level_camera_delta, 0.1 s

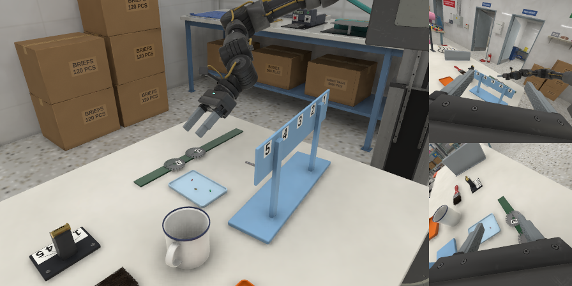R -63 389 776, -65 58 -50, -47 21 86, 74. L 506 61 539, -97 7 24, 24 -7 97, 110. Camera 496, -1 49 87, 100 2 0

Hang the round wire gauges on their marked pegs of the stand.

R498523536514500510500 L500500500
